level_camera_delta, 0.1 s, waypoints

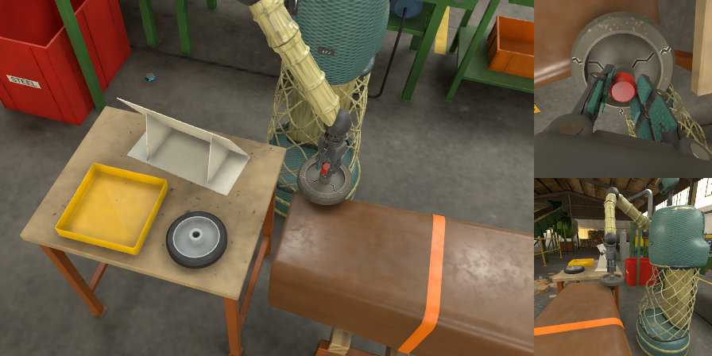R 248 1301 973, 0 100 0, -67 0 74, 35. Base. Camera 1400, 2 82 58, 100 -3 0

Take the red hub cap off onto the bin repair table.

R486483492500498500466 B500500500
